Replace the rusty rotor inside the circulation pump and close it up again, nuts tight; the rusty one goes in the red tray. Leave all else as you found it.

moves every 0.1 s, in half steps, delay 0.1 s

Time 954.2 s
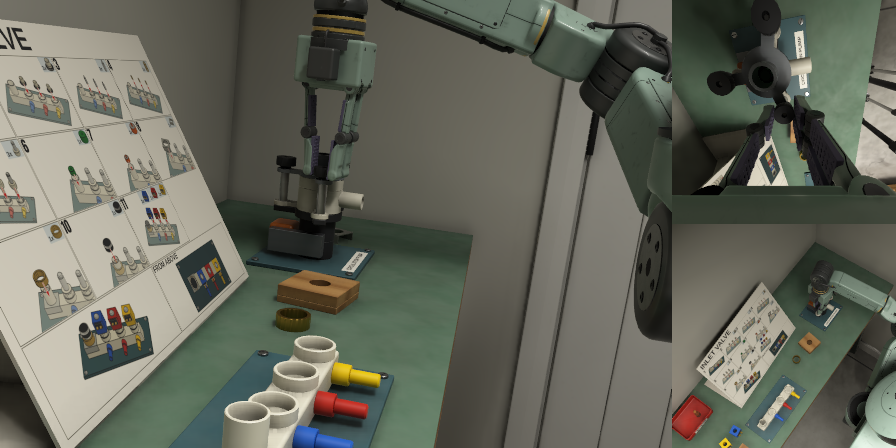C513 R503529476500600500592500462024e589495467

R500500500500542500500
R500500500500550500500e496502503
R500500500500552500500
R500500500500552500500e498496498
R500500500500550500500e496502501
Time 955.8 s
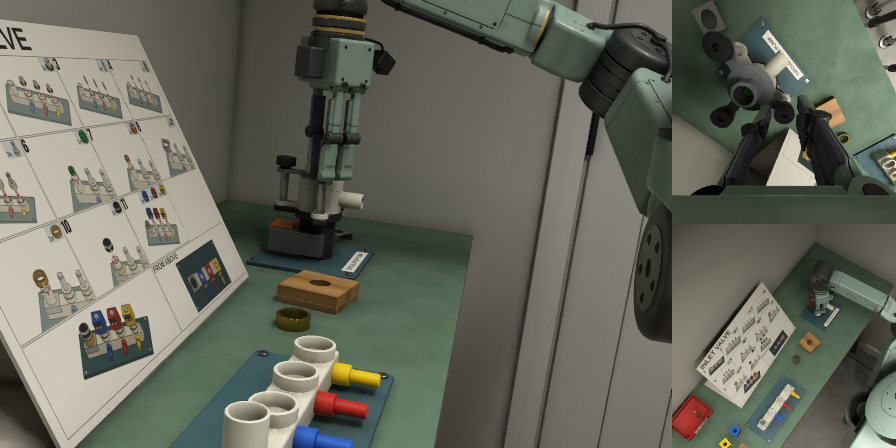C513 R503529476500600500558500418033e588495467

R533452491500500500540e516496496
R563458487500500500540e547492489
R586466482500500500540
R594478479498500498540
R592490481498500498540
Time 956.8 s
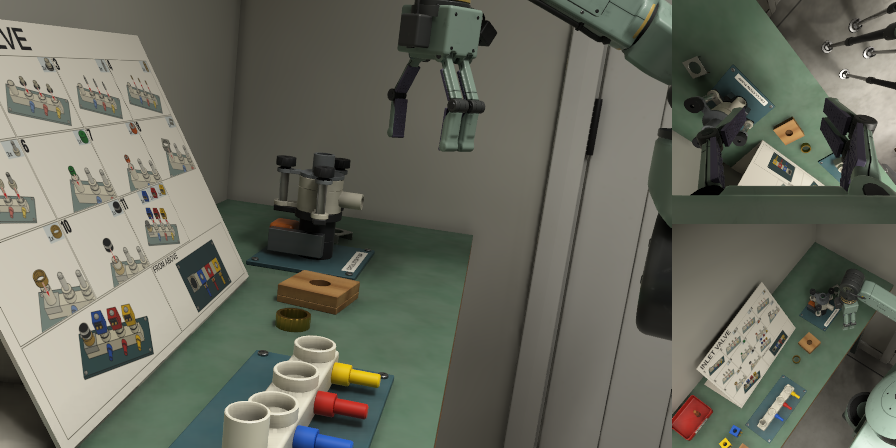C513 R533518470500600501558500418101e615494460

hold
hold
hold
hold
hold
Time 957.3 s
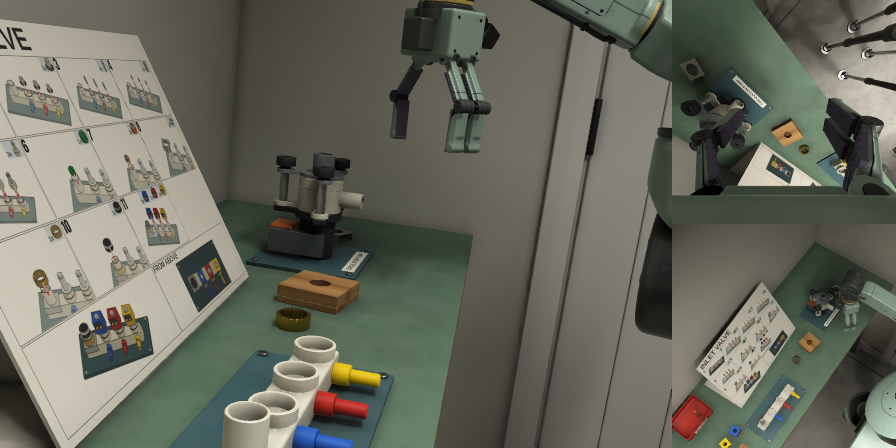C513 R533518470500600500558500418101e614494460

hold
hold
hold
hold
hold
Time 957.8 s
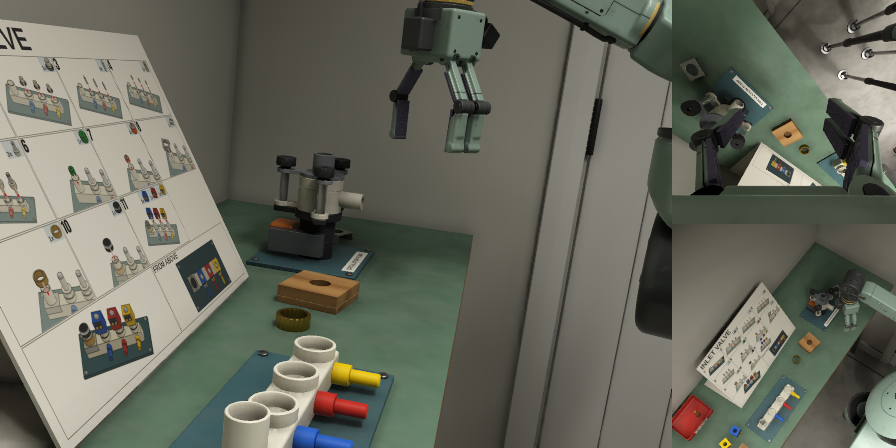C513 R533518470500600500558500418101e614494460

done
